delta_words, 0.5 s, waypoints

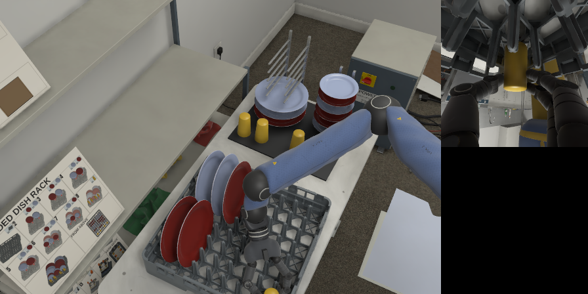R 138 1364 600, 18 72 -67, 97 -1 25, 40, tips 0 -31 176, 15 31 178, -15 32 178. Base. Camera 2219, -1 75 66, 100 1 0

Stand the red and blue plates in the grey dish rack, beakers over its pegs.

R right 0 tipaway 1 cw 1 open 6t500496500i500503500m500503500 B500500500
